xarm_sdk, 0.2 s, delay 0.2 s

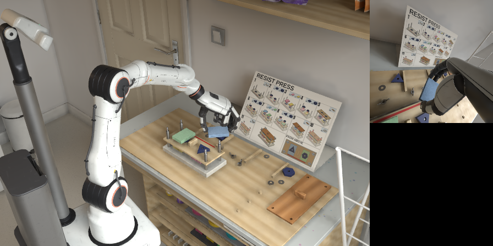R 631 132 155, 1 0 -100, 84 -54 1, 79, tips 22 16 177, 34 116 178, 9 116 178, -14 61 79, -31 59 72. Base. Camera -289 -1033 1185, 45 69 -56, 82 -58 -5
arm.set_servo_cartesian([630.9, 131.7, 155.4, 179.5, -0.3, 57.0])
arm.set_gripper_position(490)
arm.move_thumb(21.8, 15.7, 176.6)
arm.move_index(33.5, 115.6, 177.6)
arm.move_middle(9.1, 115.7, 177.8)
arm.move_ring(-14.3, 61.0, 79.4)
arm.move_little(-31.1, 59.3, 72.4)
base.move(0.0, 0.0, 0.0)

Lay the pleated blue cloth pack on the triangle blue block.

arm.set_servo_cartesian([569.4, 139.5, 178.2, 180.0, -0.4, 79.8])
arm.set_gripper_position(397)
arm.move_thumb(22.8, 34.7, 174.6)
arm.move_index(32.9, 106.8, 177.1)
arm.move_middle(8.8, 106.9, 176.0)
arm.move_ring(-14.9, 60.8, 79.2)
arm.move_little(-30.5, 59.2, 72.6)
